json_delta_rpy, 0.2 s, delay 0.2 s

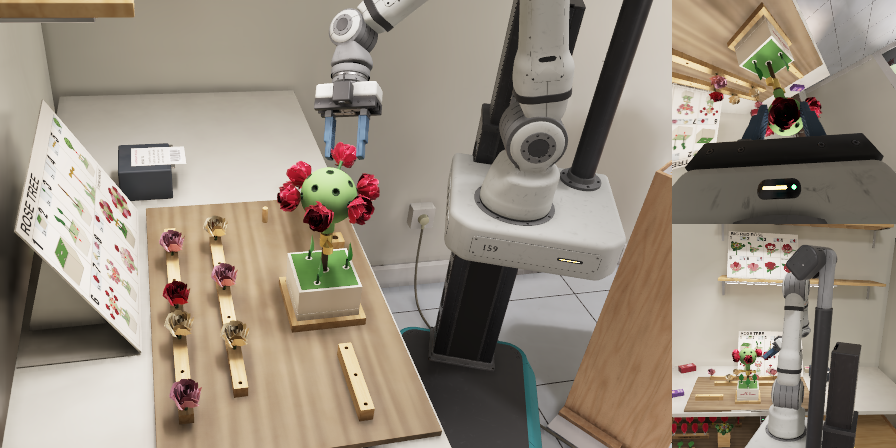R 265 -339 269, 72 10 -69, 10 96 25, 45. Base. Camera 1344 -228 870, -82 -9 -57, -16 98 8

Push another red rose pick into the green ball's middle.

{"arm": {"position": {"x": 12.9, "y": 1.2, "z": -2.3}, "rotation": {"roll": 0.2, "pitch": -0.1, "yaw": -1.0}, "grip": 0.40}}
